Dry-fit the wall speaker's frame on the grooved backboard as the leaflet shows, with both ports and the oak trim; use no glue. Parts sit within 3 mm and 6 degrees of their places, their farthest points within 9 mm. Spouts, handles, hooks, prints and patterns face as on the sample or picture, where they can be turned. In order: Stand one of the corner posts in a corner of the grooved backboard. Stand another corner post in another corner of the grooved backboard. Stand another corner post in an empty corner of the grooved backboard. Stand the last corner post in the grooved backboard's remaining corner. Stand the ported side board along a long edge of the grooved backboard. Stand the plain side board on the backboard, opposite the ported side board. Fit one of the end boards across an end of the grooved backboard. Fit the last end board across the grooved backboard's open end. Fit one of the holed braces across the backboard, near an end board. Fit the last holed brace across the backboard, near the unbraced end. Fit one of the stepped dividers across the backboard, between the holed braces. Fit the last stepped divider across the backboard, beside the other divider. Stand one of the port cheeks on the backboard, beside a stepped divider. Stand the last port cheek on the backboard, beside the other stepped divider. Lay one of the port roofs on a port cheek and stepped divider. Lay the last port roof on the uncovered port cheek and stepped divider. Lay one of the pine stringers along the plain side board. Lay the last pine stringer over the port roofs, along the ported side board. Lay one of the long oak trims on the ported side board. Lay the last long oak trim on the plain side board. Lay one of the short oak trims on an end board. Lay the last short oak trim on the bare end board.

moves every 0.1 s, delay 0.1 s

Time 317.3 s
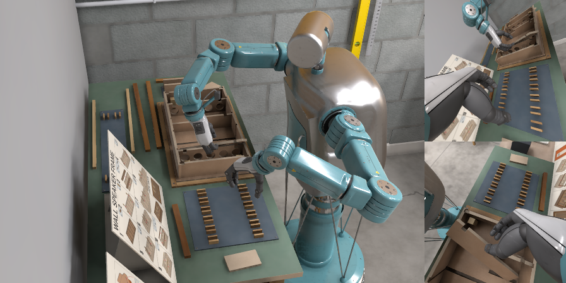C538 R503771601534575557505559419022t515528624i521565625m504565626e508720660 L526756526500600500577500436065t515493625i521413625m504413625e607731487

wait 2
R502505501
R504509502
R505511505
R505510506
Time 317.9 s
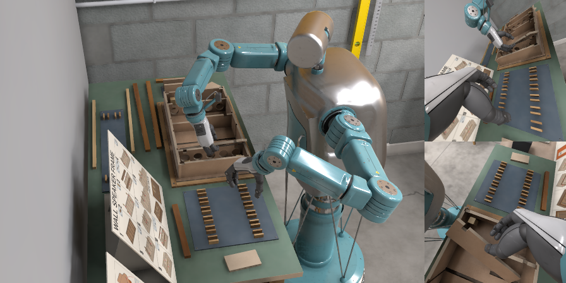C538 R505774602534575557505559419022t515528624i521565625m504565626e508721662 L526756526500600500577500436065t515493625i521413625m504413625e607731487

R504509508
R504507508e498498509
R503506508
R503505507
